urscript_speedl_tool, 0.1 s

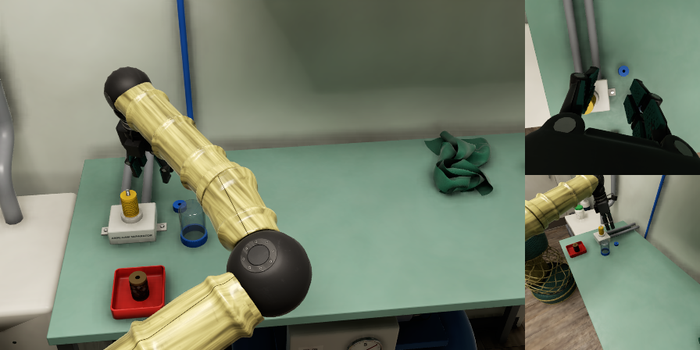R -234 777 1037, 5 96 27, 96 2 -27, 55. Camera 1824, 0 61 79, 100 0 0

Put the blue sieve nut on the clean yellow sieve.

speedl(in_tool([0.103, 0.090, 0.174, -0.06, -0.82, 0.21]), a=5)
rq_move(131)
